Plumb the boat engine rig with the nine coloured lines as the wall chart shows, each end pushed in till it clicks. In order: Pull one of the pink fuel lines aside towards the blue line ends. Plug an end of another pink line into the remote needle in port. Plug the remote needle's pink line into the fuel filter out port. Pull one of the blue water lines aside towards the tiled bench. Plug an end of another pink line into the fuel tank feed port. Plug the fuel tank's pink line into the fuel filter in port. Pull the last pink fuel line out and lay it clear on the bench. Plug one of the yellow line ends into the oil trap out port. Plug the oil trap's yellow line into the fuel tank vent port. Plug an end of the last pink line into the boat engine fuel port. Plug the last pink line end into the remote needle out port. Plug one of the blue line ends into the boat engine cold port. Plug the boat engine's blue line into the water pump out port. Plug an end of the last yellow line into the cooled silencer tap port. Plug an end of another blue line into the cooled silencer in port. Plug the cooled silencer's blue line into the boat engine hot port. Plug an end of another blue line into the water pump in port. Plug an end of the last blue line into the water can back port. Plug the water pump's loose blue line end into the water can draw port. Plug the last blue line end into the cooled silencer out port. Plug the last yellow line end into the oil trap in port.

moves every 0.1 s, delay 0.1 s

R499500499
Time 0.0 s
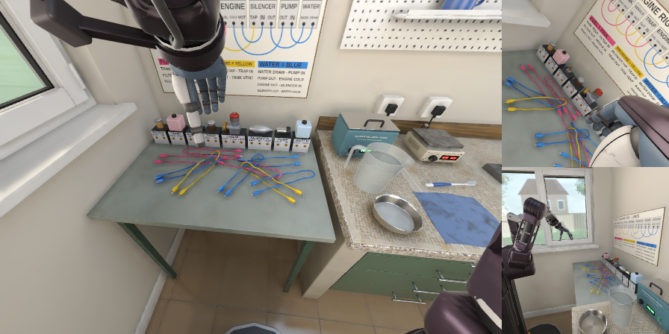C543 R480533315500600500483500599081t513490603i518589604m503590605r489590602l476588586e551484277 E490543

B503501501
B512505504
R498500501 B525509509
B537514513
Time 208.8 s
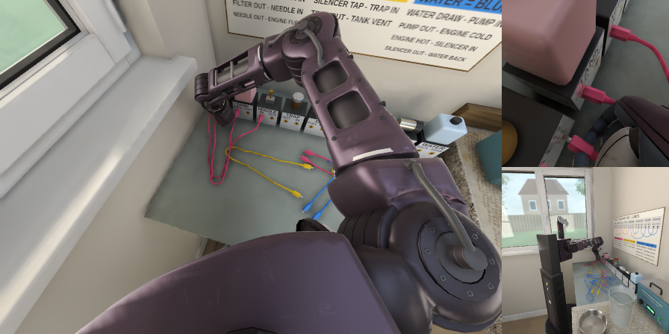C562 R472622372455568559573565480002t515529590i515549591m505538553r492537547l482535542e526544331 E481562

Rt502513493i502488494
Rt503515492i503486493
Rt503517490i502484490
Rt503518489i501481486
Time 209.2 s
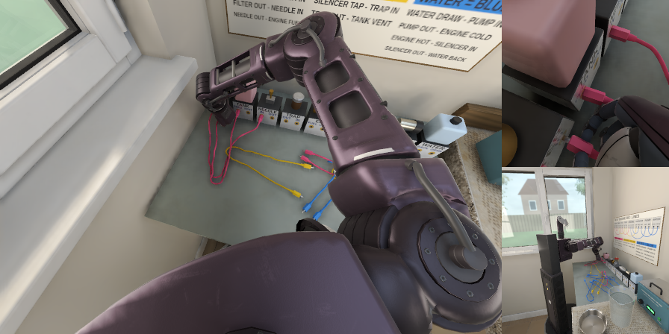C562 R473622373455567559572566479002t516530590i518550592m505538553r492537547l482535542e527544331 E481562

R501499501500500500500t504520487i504480485
hold
R501499501
R502499503499501500500
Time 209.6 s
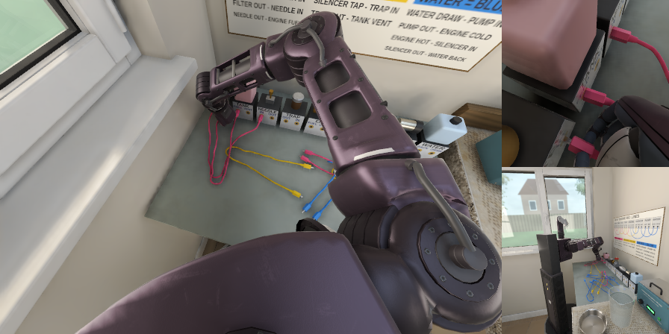C562 R473622373455567559572566479001t515530590i515549591m505538553r492537547l482535542e527544331 E481562

R503498505498502500500
R504498507498503500500
R504498508
R504499510
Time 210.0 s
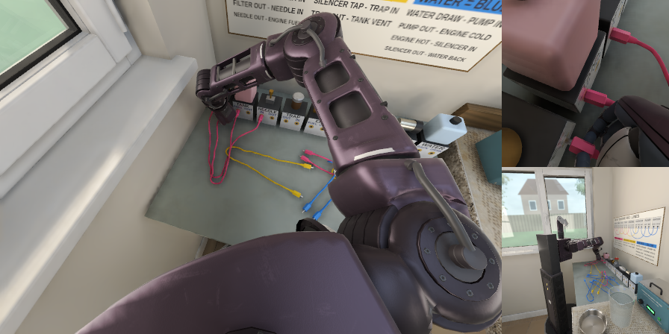C562 R473621374457569558572565476001t514530590i515549592m505538553r492537547l482535542e527545331 E481562

R504499509501501500500
R503499507503503499500
R503499506504503499500
hold
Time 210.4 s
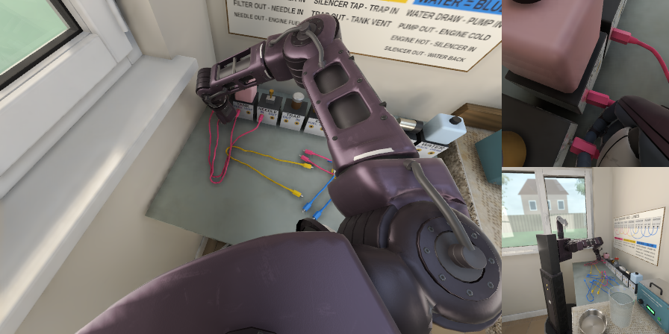C562 R474621375459568560572565475001t513530589i515550592m505538553r492537547l482535542e526545332 E481562

hold
hold
R501499502t503511495i502488494
R500499499500500500500t501500500i500499500
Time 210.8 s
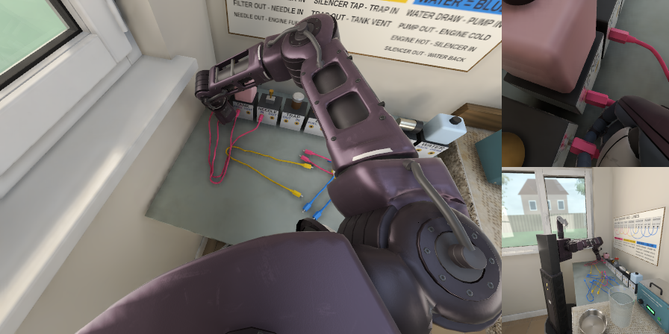C562 R473621375459567561571566476001t513530590i515550592m505538553r492537547l482535542e526545331 E481562

R499499499t500498500i500502500
R499499499t500496500i500504500
R499499496499499500500t500496499i500504499
R499499492498498500500
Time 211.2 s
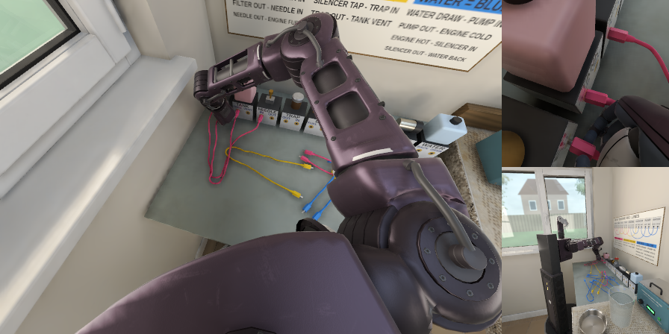C562 R473621374459568561571566475006t513527590i515552592m505538553r492537547l482535542e525544331 E481562

R500499489498497501500t500499500
R499498489498498501500i499502500
R499499493i499502500m500499503r500499502l500499502
Rt501499501m500499506r500499503
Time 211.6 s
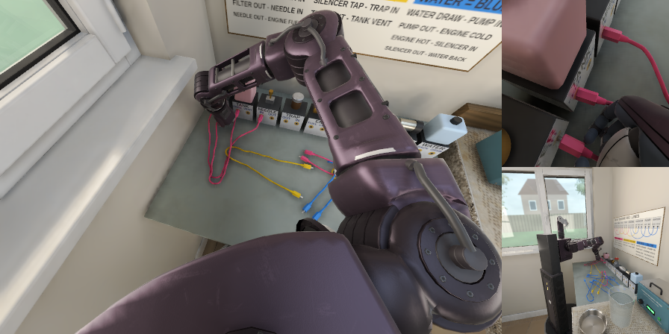C562 R472621370457569558572565476009t513525590i515555591m505538553r492537547l482535542e527544331 E481562

Rm500499506r500499503l501498505
Rm500500505r500498505l500499503
Rm500500504
Rt500505500i500496500r500499505l500500504
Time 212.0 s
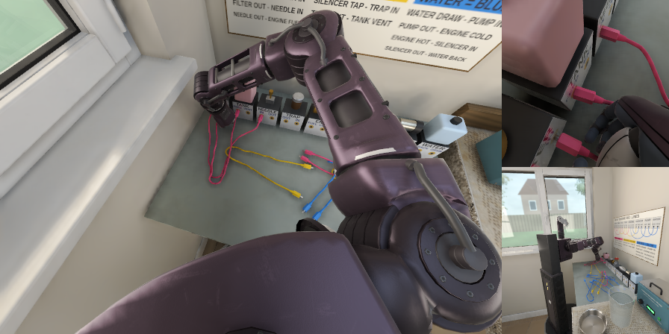C562 R472621370457569558572565476009t514524590i514556591m505537560r492534552l482533547e527544331 E481562

hold
Ri501495500
Ri501495500
Ri501495500
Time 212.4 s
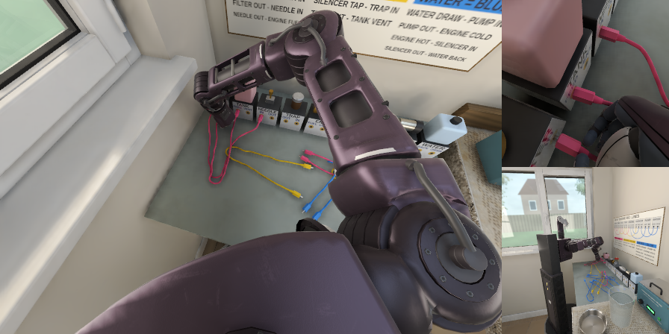C562 R472621370457569558572565475002t514529590i515550591m506537562r492534556l482533550e527544331 E481562

Rt500496500i500495500
Rt501499499i500499499
Rt501503498i500497498m500500499r500500498l500500498
Rt501507497i501495497m500500497l501500498
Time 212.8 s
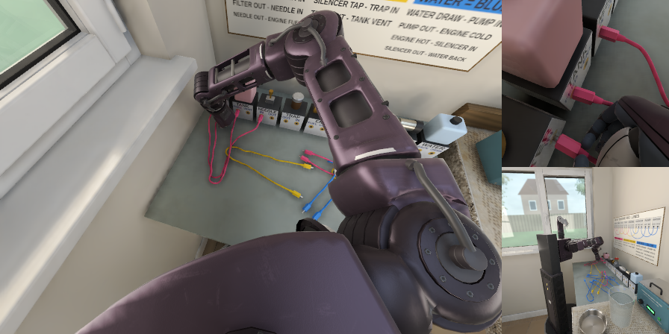C562 R472621370457569558572565475002t514528590i515547591m506537562r492534555l482533550e527544331 E481562

Ri501495497r500500497l501500498
R499500499t501503499i501497498m500500497l501500498
R498501499m500500497r500500498
R497502499t501503499i501496498r500500498l500500498
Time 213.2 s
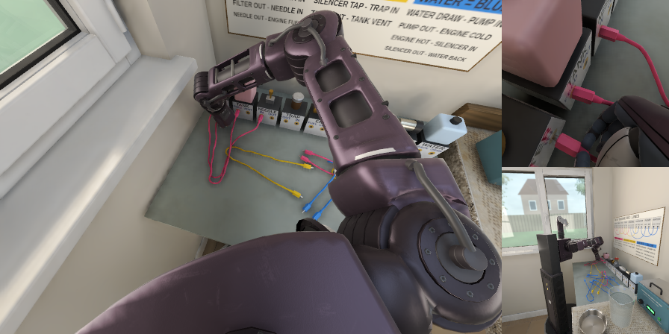C562 R472621370457569558572565475000t515530589i516546591m506537558r492534553l483533548e527544331 E481562

Rt500502499i500497498m500500497r500500498l500500498
Rt500504499i500495498r500500498
Rm500500498r500500498l500500498
R499499499m500500498r500500498
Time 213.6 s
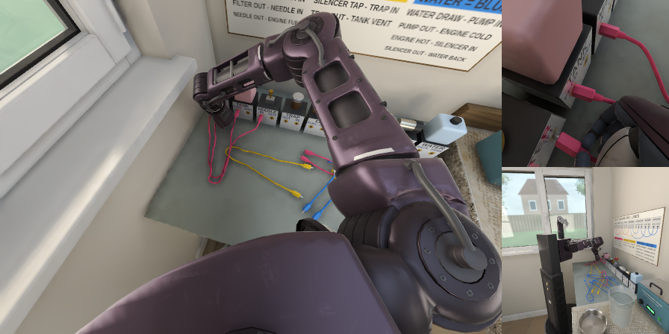C562 R472622370457569558572565475000t515530590i516546591m506537555r492534550l482533545e526544331 E481562

hold
R500498500
R502497501t501505498i501495498m500501499r499501499l500501499
R504497503
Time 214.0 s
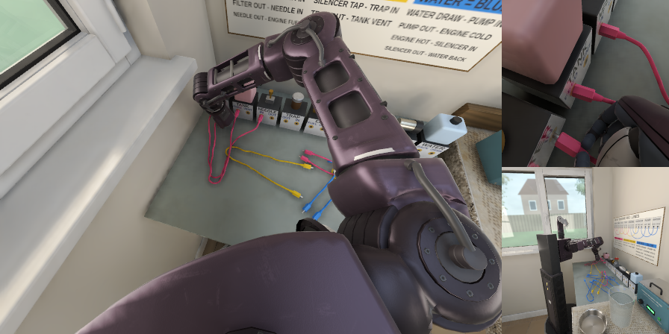C562 R472622370457569558572565475000t514530590i516546591m506537553r492534549l482533544e526544331 E481562

R504498506t501506497i501493496
R504499509t501507496i502492495r500501499l500501499
R503499511t502508496i502491495
R503499511501500500500t502509495i502490494r500501499
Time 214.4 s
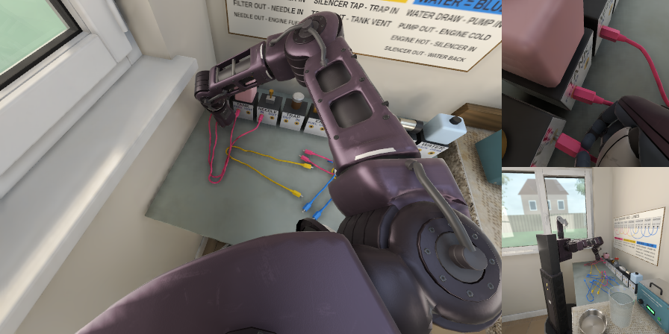C562 R473621371456570557572565475000t515531590i517547591m506538553r492535547l482535543e527544332 E481562

Rt501511494i501488493r500501500
Rr500501500
hold
hold
R501499503t501505498i501494497
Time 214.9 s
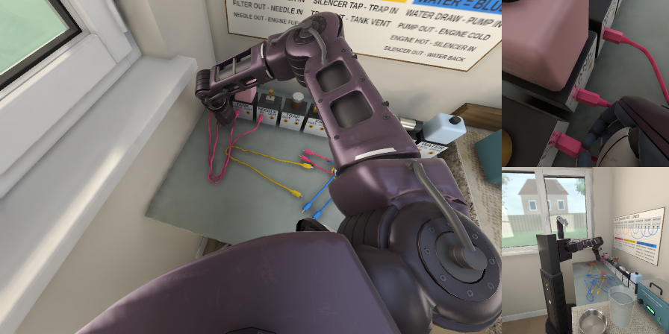C562 R473621372456569557572565476000t513531589i516547591m506538553r492536547l482535543e527544332 E481562

R500499499500500500500t500499500i500499500
R499499499t500498500i500502500
R499498498t500495500i500505500
R501493494t500495500i499505500
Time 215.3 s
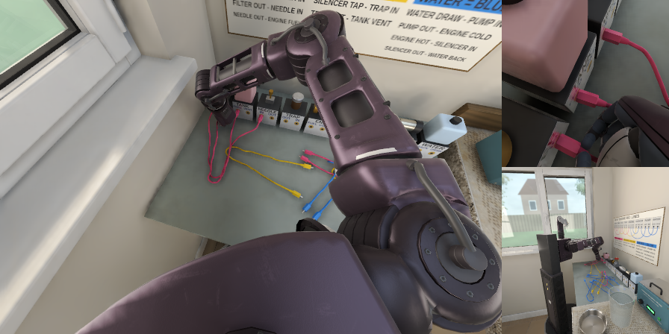C562 R473621371456569557571566475000t513530589i516547591m506538553r492536547l482535543e527544331 E481562

R504488488t500498500
R503483481t500499500i499503500m500499504r500498502l500499503
R500480473t501499501m500500505r500497503
R494481466m500500505r500499505l500498505
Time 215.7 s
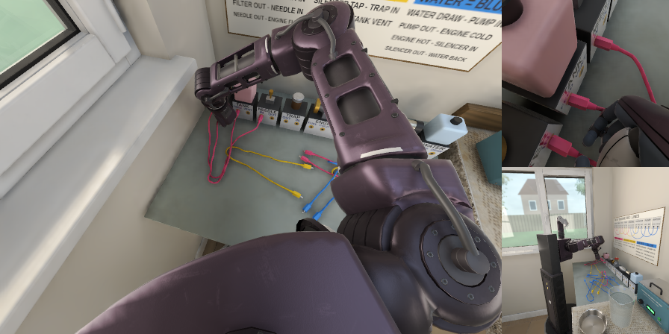C562 R474617367456569557571566476006t513526589i515552591m506537554r492535548l482535543e530540331 E481562

R490484463m500500505r500500504l500500503e494483497
R492490474r500500502l500500502
R496496488m500499503r500500502l501500501
hold
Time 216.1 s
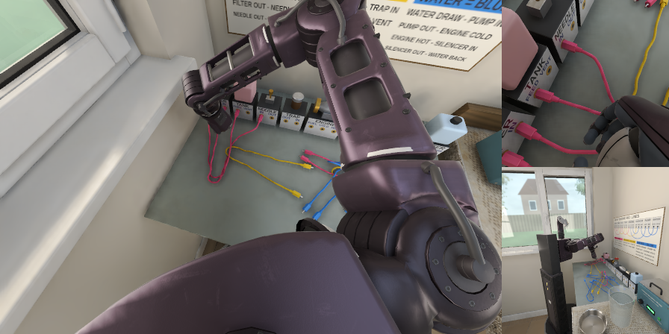C562 R471610355456569558571566476008t514525590i515554591m506537561r492534553l481534548e529533330 E481562

Rr500500502l500500501
Rr500500502l500500501
B498499496
B492497485
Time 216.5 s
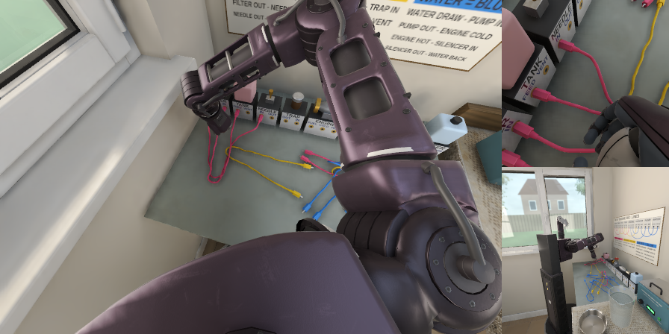C562 R471610354456569557571566476007t514525590i515554591m506536562r492534555l482533549e529533330 E481562

B483494469
Rl500499501 B474491453
B467490441
B463489433
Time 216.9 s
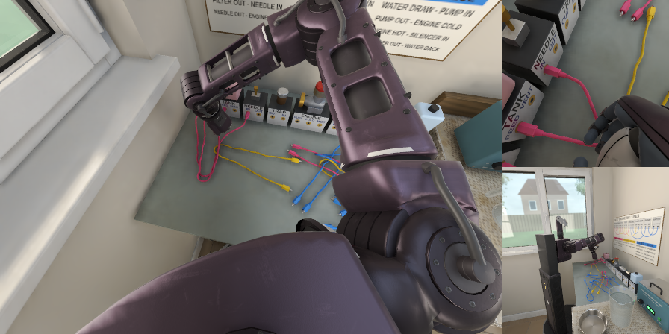C562 R472610354456569557572565475007t514525590i515554591m506536562r492534555l482533550e533533327 E481562

B461489430
B462489432
B466490439
B473491450
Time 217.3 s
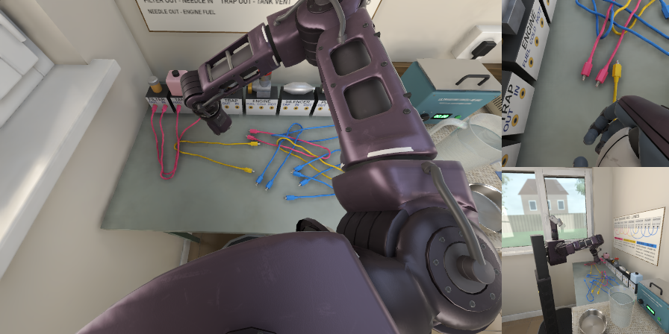C562 R471610354456569557571566476007t514525590i515554591m506536562r492534555l482532550e528533330 E481562

B481493464
B489496479
hold
hold
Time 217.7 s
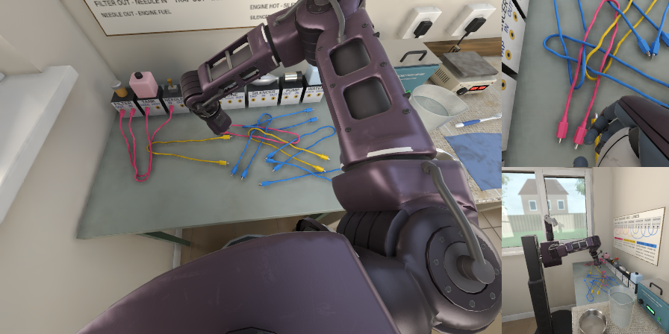C562 R471610355456569557571566476007t514525590i515554591m506536562r492534555l482532550e528534331 E481562

hold
hold
hold
hold
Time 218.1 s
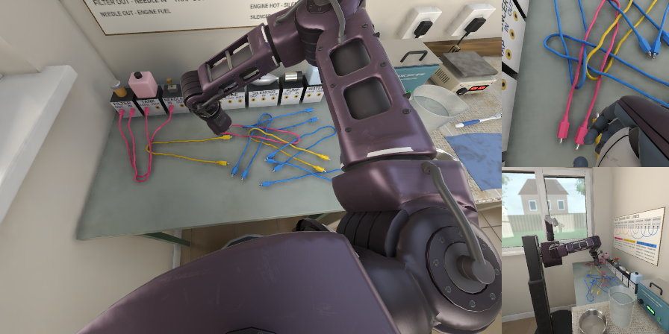C562 R471610354456569557572565476007t514525590i515554591m506536562r492534555l482532550e529534330 E481562

hold
hold
R517500500498488495500
R536501501496475490500
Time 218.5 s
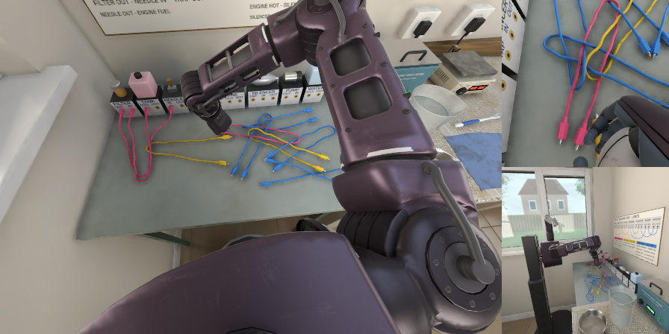C562 R473611354455571554574564479007t514525590i515554591m506536562r492534555l482532550e531533330 E481562

R547501502496468487500
R547501501497468487500
R545500501498468486500
R544500500499468486500
